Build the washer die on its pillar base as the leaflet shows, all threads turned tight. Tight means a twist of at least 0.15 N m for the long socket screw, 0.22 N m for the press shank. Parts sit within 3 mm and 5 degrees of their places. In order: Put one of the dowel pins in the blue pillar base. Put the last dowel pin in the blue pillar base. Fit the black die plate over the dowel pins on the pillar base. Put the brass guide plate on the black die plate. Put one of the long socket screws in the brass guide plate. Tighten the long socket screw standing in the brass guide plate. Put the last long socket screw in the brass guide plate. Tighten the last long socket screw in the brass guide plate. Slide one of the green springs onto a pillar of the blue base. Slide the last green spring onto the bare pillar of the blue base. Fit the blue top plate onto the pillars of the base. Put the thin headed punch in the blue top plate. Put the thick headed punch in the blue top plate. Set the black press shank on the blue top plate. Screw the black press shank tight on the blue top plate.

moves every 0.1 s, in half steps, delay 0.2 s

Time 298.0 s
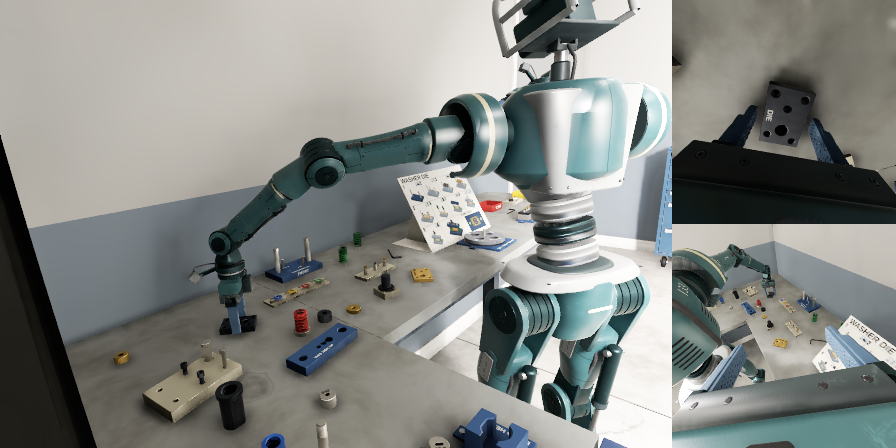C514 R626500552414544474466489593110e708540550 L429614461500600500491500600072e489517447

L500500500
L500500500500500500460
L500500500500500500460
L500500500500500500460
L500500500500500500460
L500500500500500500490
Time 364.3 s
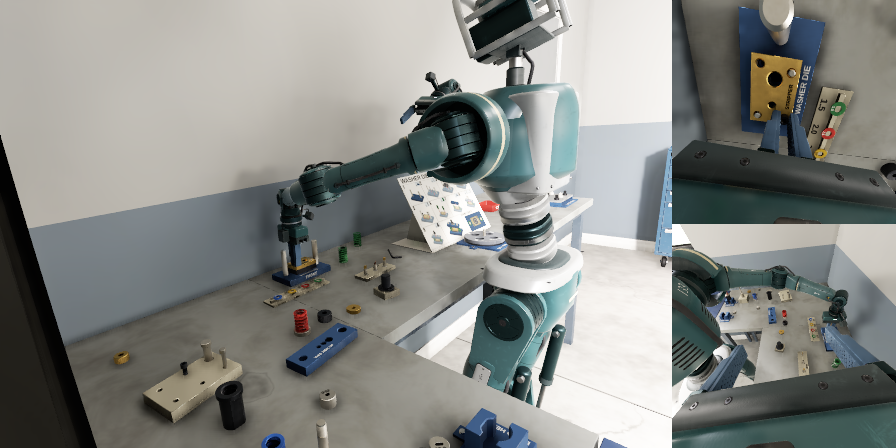C514 R563500551438544435424489564110e635540589 L459603533500600500550500413012e486530466

L500500498500522500500
hold
L500500500498502500500
hold
hold
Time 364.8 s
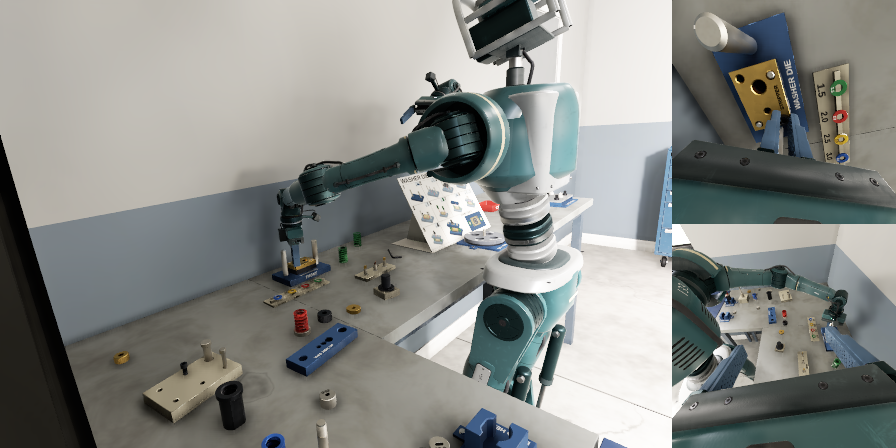C514 R563500551438544435424489564110e635540589 L459603533500600500525500403012e486530466

L500500500500546500500
L500500500500584500500
L500500500500560500500
L500500500500520500500
hold
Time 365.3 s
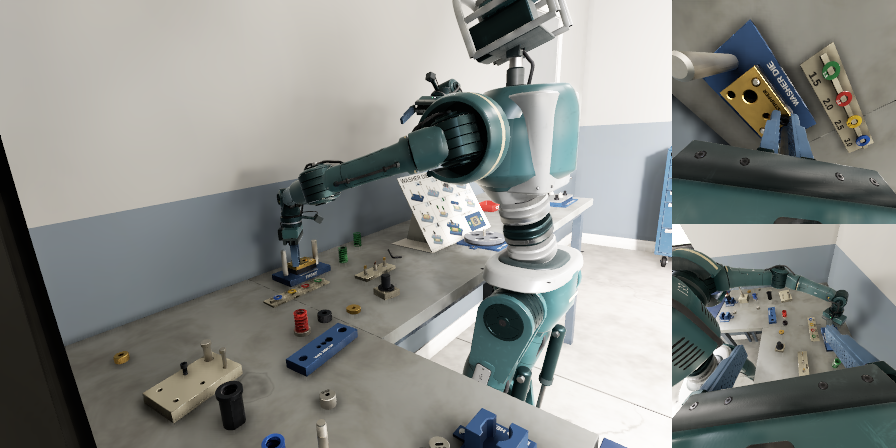C514 R563500551438544435424489564110e635540589 L459603533500600500486500401012e486530466

hold
L500500500500500500510
L500500500500500500506
hold
hold
hold
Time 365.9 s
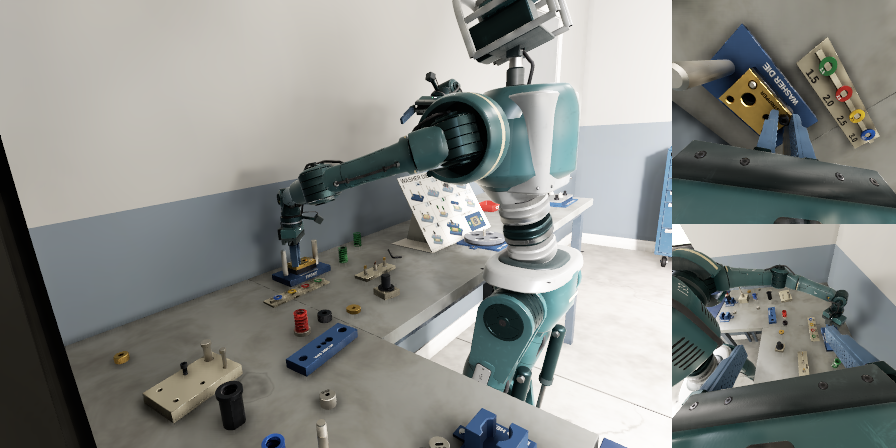C514 R563500551438544435424489564110e635540589 L459603533500600500484500401018e486530466

hold
L500496500
L500492500
L498486500
L498478500500500500508
L500450498500498500500
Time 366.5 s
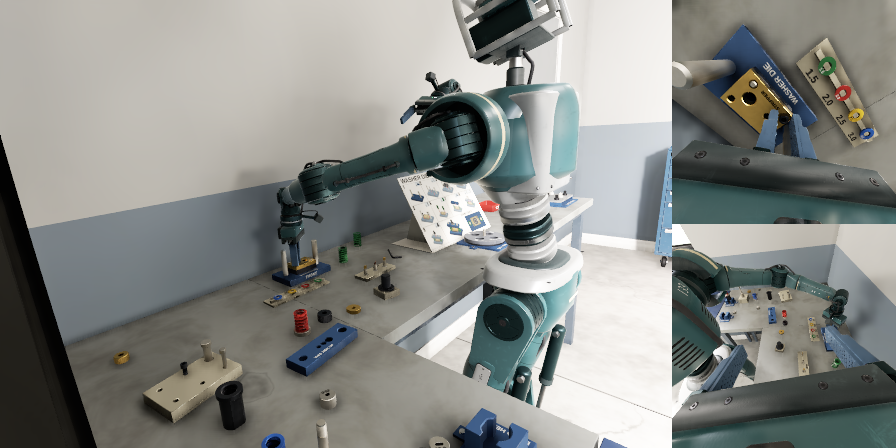C514 R563500551438544435424489564110e635540589 L459601533500600499484499401018e486529465

L499422494500494500500
L493412477500478500500
L484416455500456500500
L475448432500432500500
L470482413500414498500
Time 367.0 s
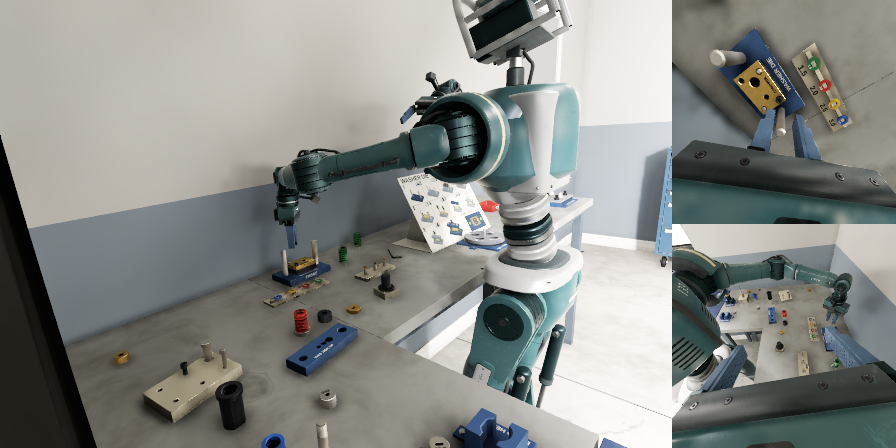C514 R563500551438544435424489564110e635540589 L457582528500600500502500400026e482520457

L467504406500408498500
L467510404500406500500
L467512404500406500500
L467512404500406500500
L467514404500406500500
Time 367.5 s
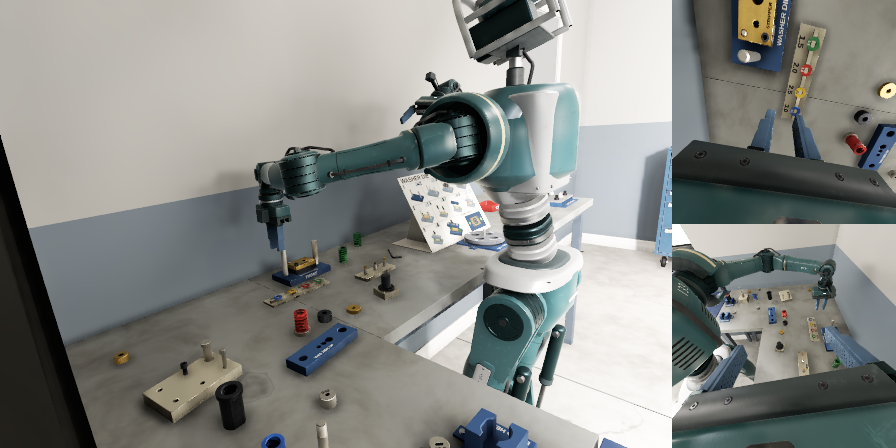C514 R563500551438544435424489564110e635540589 L448581503500600500578500437026e480520435

L469512407500406500500
L467512404500404500500
L467512406500406500500
L467512406500406500500
L467512406500406500500
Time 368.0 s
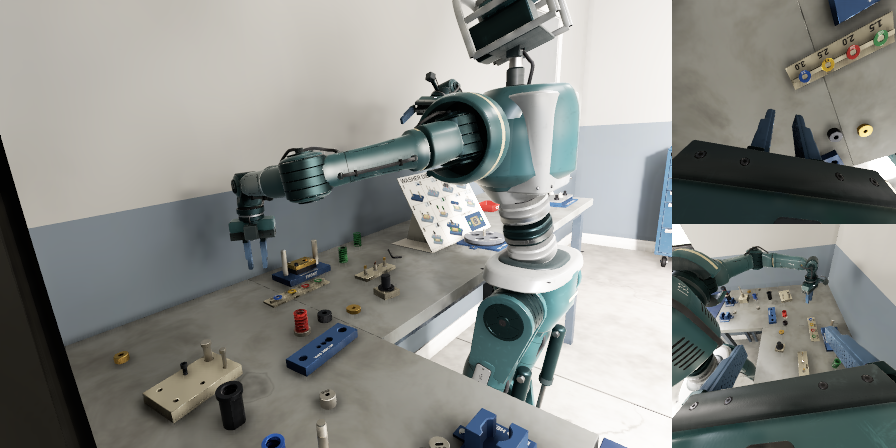C514 R563500551438544435424489564110e635540589 L439584476500600500597500523026e483519416

L467512404500406500500
L467512404498406500500
L467512404500406500500
L467510406500408500500
L467512404500406500500
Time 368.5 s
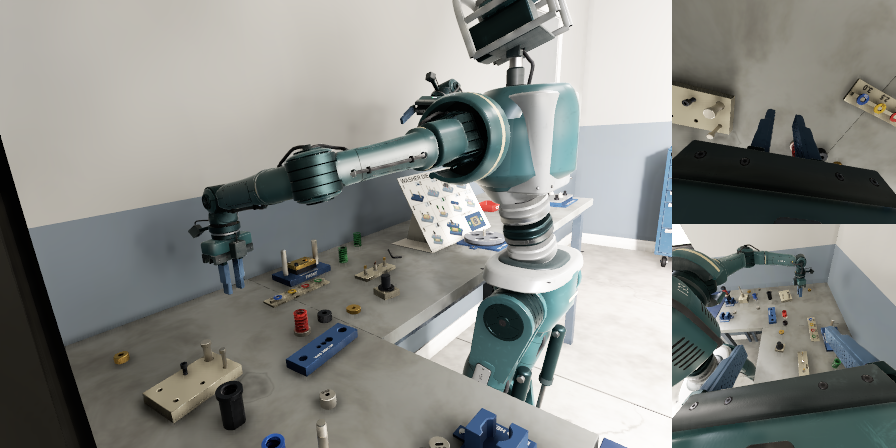C514 R563500551438544435424489564110e635540589 L430588450500600500541500591026e488517405

L469512407500406500500
L469512407500406500500
L467512406500408500500
L469516409498410500500
L472520417498418500500
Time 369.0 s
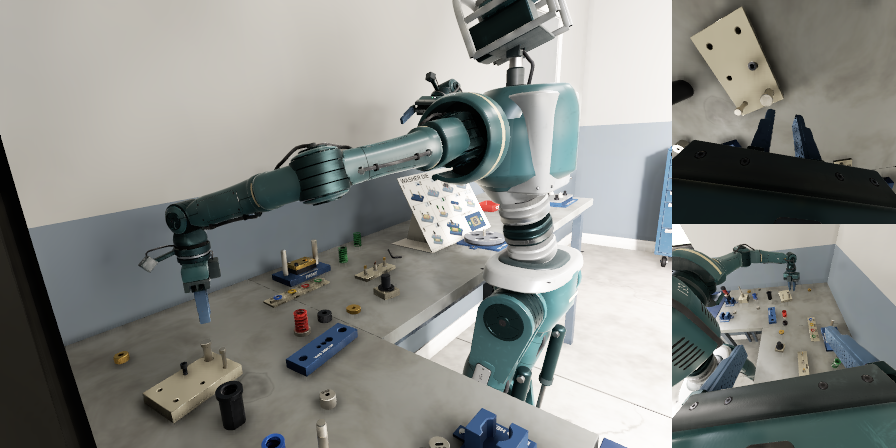C514 R563500551438544435424489564110e635540589 L420591423501600501454500589026e490517401

L482528445500444500500
L490532470500470500500
L496522487498488502500
hold
hold
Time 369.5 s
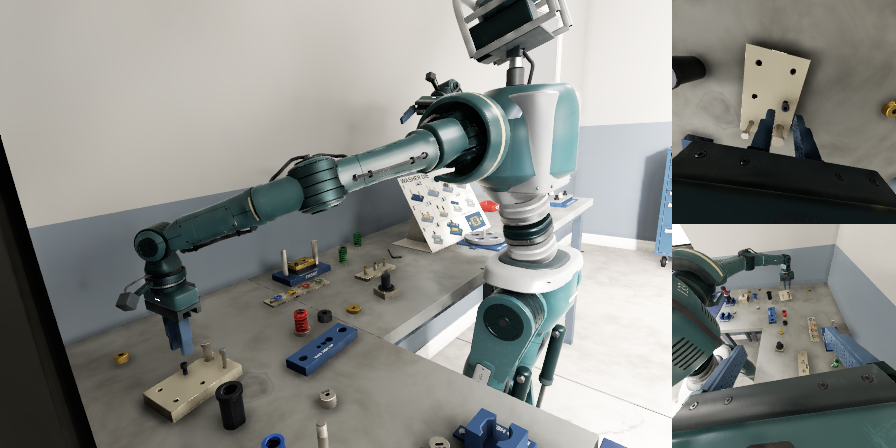C514 R563500551438544435424489564110e635540589 L416598410500600500418500558026e488522406

hold
hold
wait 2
L498500500
hold
hold
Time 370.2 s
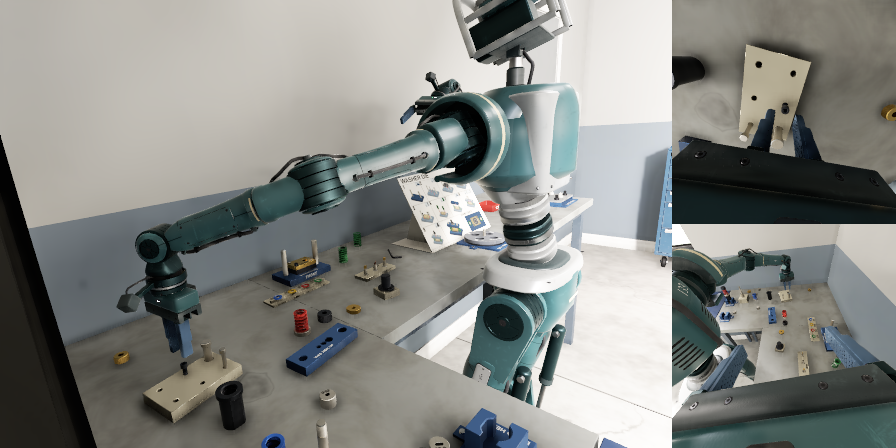C514 R563500551438544435424489564110e635540589 L416598409500600500419500558026e488522406

hold
L498518502500502498500
L498538502
L500540502
L500530500
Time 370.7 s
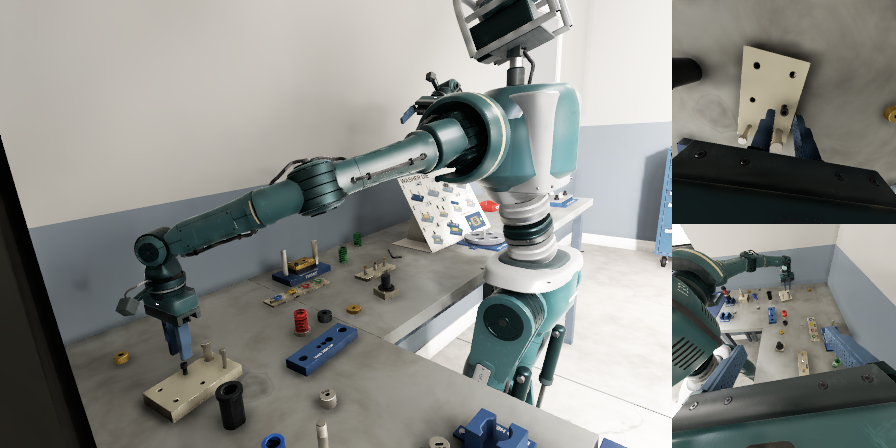C514 R563500551438544435424489564110e635540589 L415602410501600500419501559026e487525410

L500516500
hold
hold
L500500500500500500474
hold
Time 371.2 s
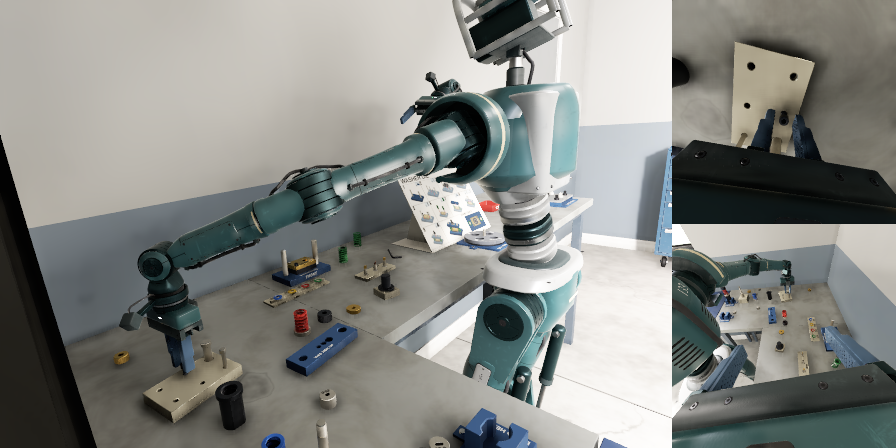C514 R563500551438544435424489564110e635540589 L415606410501600500419501559026e486527413

hold
hold
hold
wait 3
L500492500
L500482500
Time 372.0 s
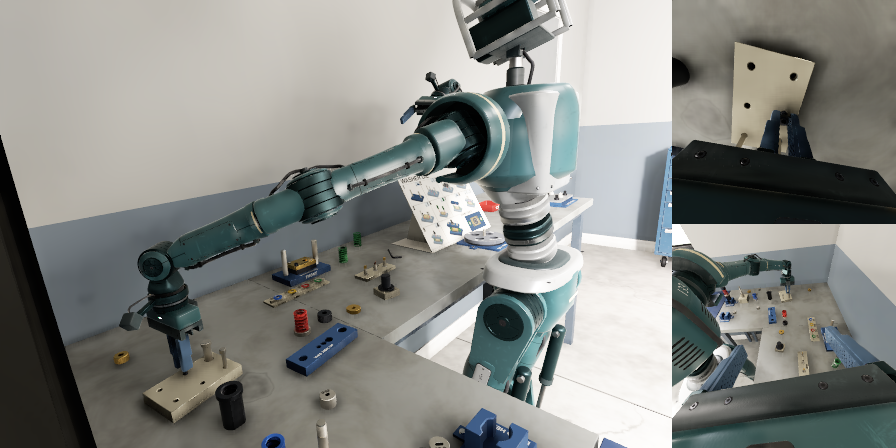C514 R563500551438544435424489564110e635540589 L415606410501600500419501559012e486527413

L500474500
L500468500
L501444506
L505422519e512454461
L516424545e514454462
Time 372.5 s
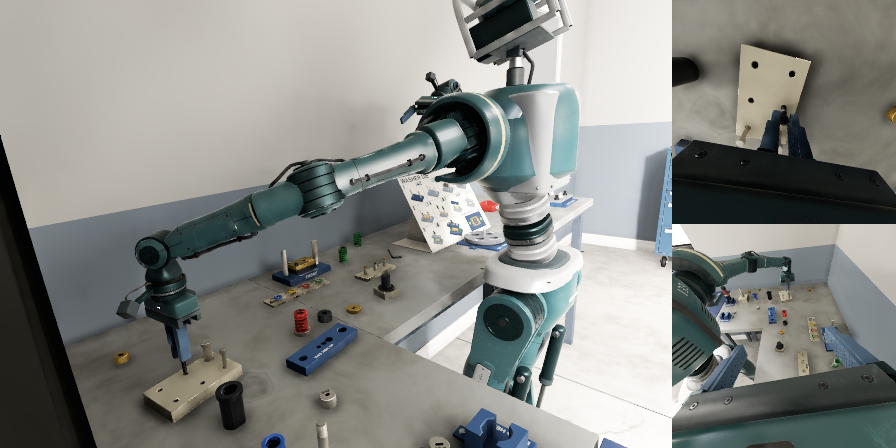C514 R563500551439544435424489564110e635540589 L415597411501600500419501559012e487522407

L528440575
L533462594
L532480600
L534490602
L535492606502502500500
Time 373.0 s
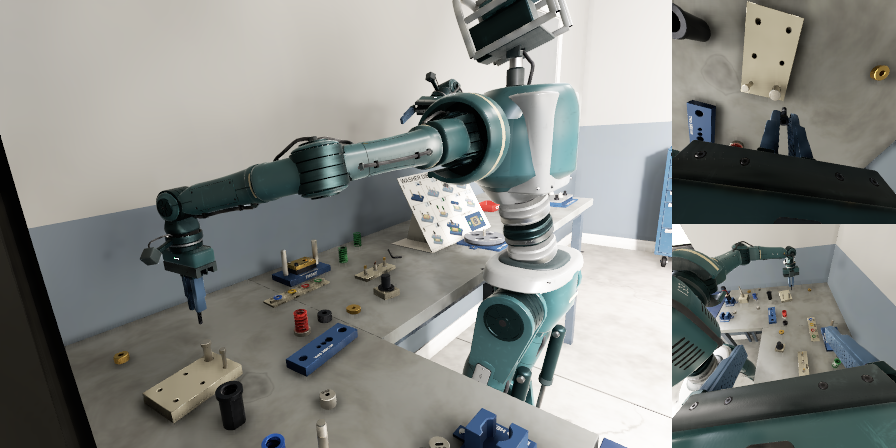C514 R563500551439544435424489564110e635540589 L422583431501600499419501559012e490514401

L534492602
L534492602
L536492604
L536494602
L534494602
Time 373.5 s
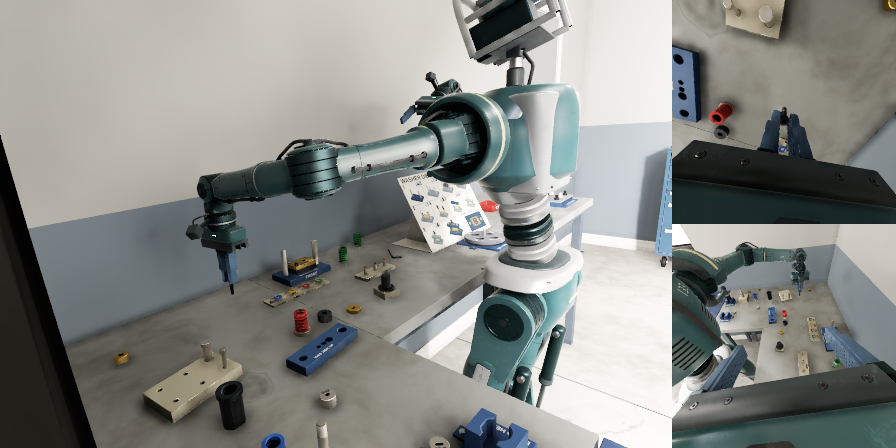C514 R563500551438544435424489564110e635540589 L432580459500600500420500560012e486516408

L534492602
L534492602
L534492602
L534492602
L534494602
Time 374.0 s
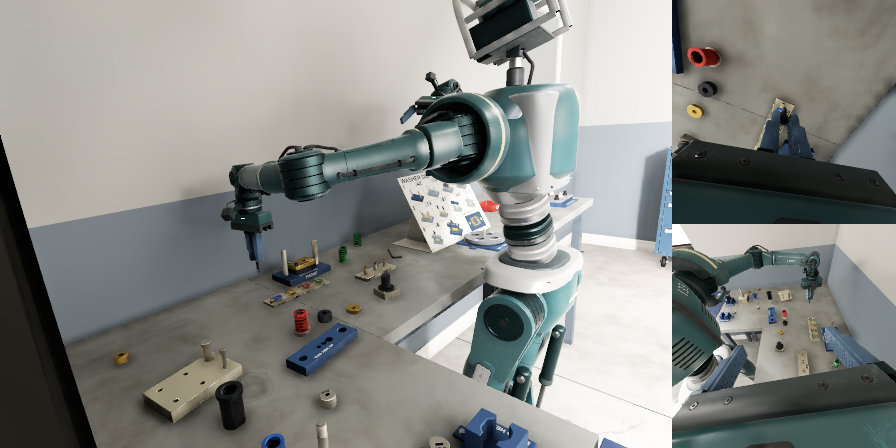C514 R563500551438544435424489564110e635540589 L442578488501600500420501560012e481519424

L536494600e493500578
L536492600e496498584
L534492602e502498587
L534494602
L534492602
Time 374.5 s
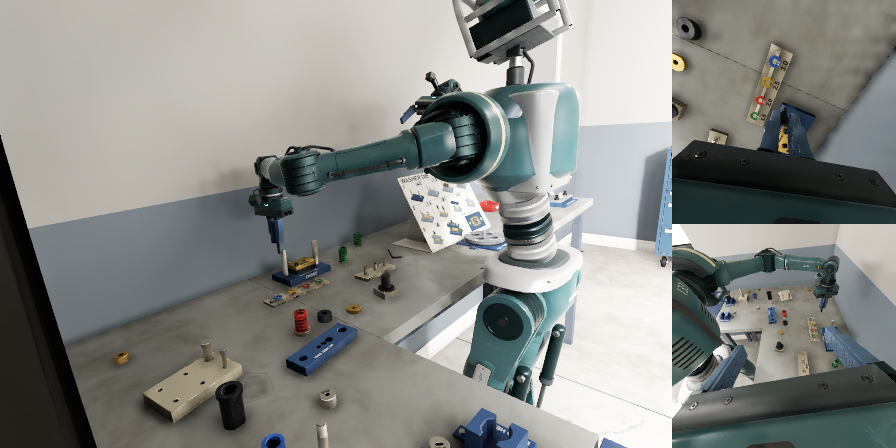C514 R563500551438544435424489564110e635540589 L452576517501600500420501560012e480519447

L536496600500502500500
L534506598
L529518591500500500500
L524540574
L517556551
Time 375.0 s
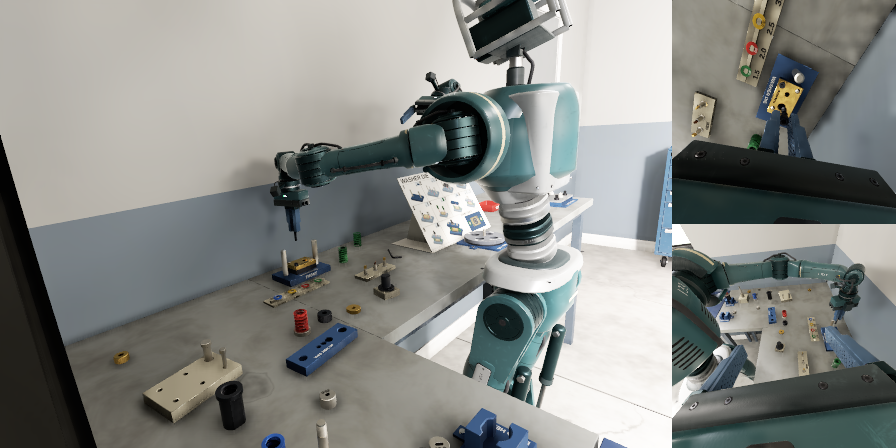C514 R563500551438544435424489564110e635540589 L462577544501600499420501560012e487520474

L510554526
L503542508
L498528500
L500514500
hold
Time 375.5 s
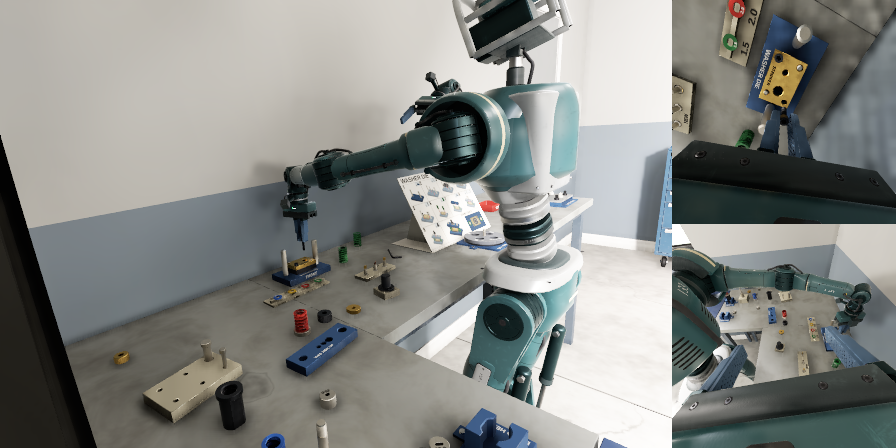C514 R563500551438544435424489564110e635540589 L464589551501600500420501560012e494525483

hold
hold
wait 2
L500504500500470500500
L498508498498442500500
L498516498498442500500
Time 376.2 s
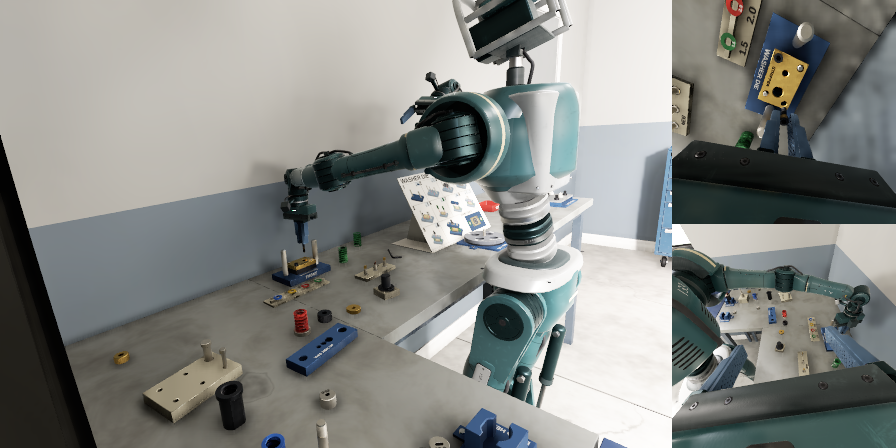C514 R563500551438544435424489564110e635540589 L464590551501600500415501553012e494525483

L500518500500456500500
L500516500500474500500
L500510500
L500512500
L500514500
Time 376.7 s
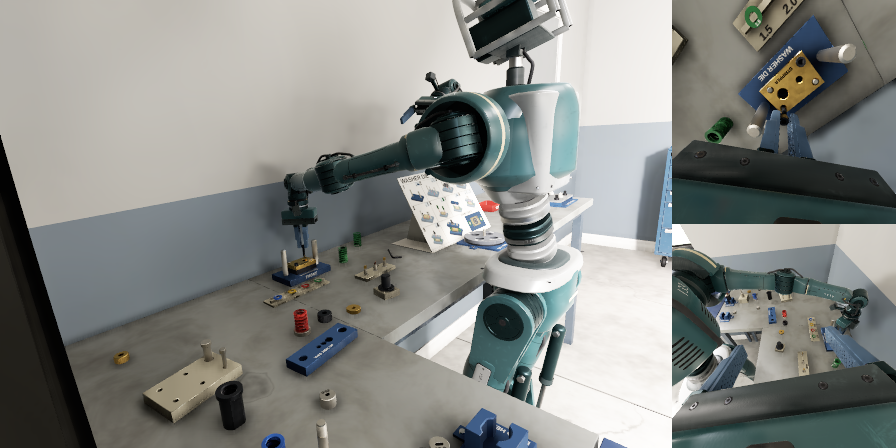C514 R563500551438544435424489564110e635540589 L464594551501600499402501520012e495527484

hold
hold
hold
L500518500
L500536500
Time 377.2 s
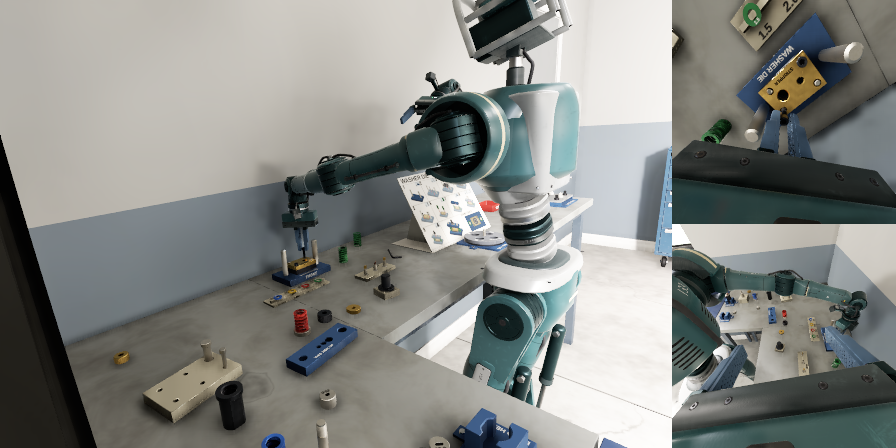C514 R563500551438544435424489564110e635540589 L464596551501600499402501521012e496528485

L500532500
L500516500
hold
hold
hold
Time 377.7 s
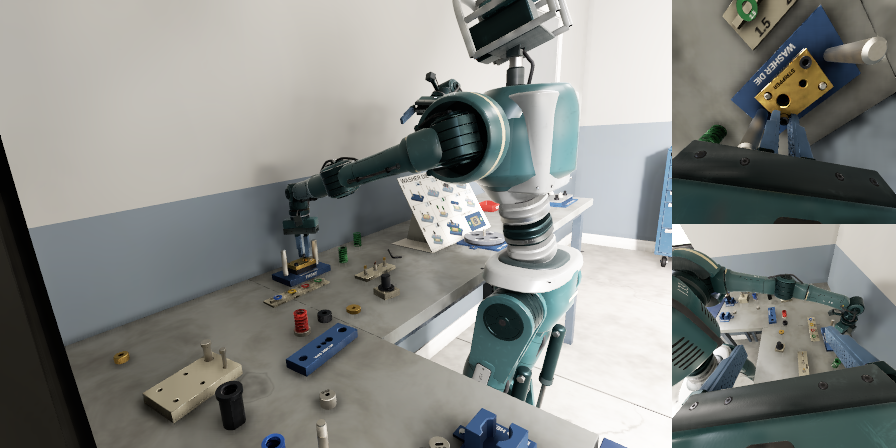C514 R563500551438544435424489564110e635540589 L464602551501600499402501521012e498530487

L498502500500532500500
L498502500500570500500
L498502500500594500500
L498502500500606500500
L498502500502612500500
L498502500502614498500
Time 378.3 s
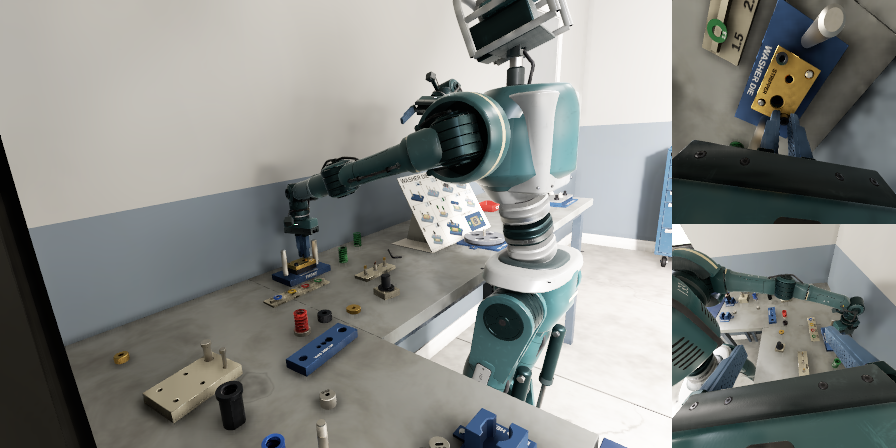C514 R563500551438544435424489564110e635540589 L464602551501600499428501569012e499530487

L498502500500616498500
L498502500500614500500
L498502500502612500500
L498502500500614498500
L498502502500614498500
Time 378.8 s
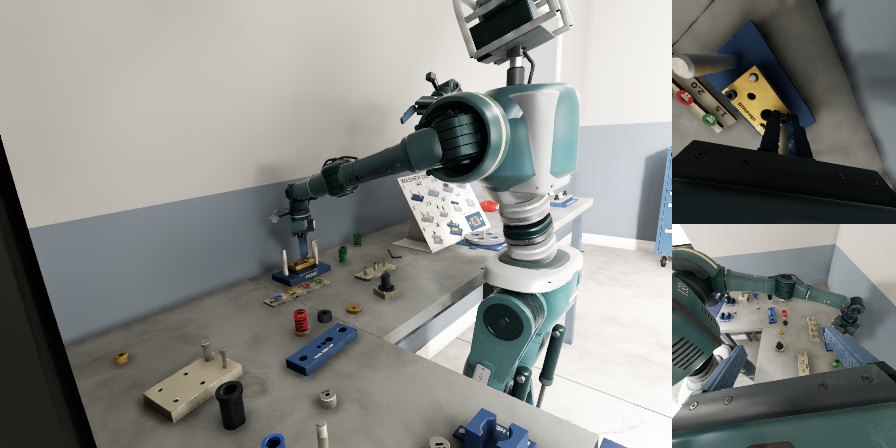C514 R563500551438544435424489564110e635540589 L464602551501600499529501596012e498530487

L498502502502614500500
L498502500502612500500
L500502500502614498500
L500502500502612498500
L500502500500614498500
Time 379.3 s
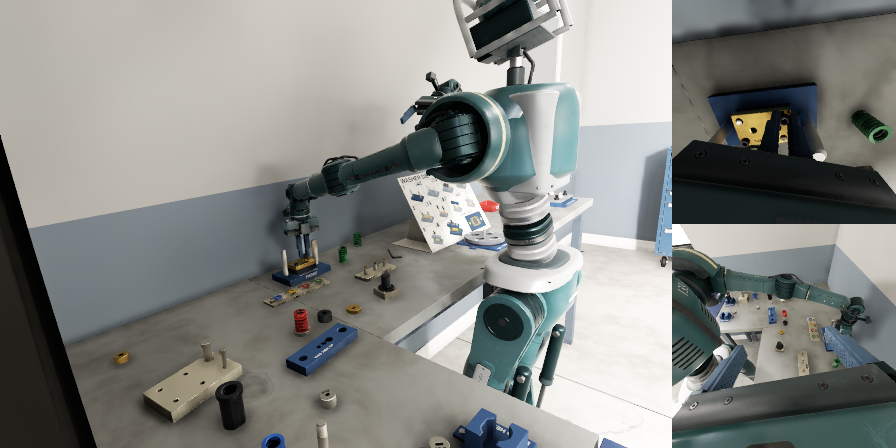C514 R563500551438544435424489564110e635540589 L464602551501600499598500519012e498529487

L500502500500614498500
L500500500500614498500
L500500500502614498500
L500500500502614498500
L500500500500616498500
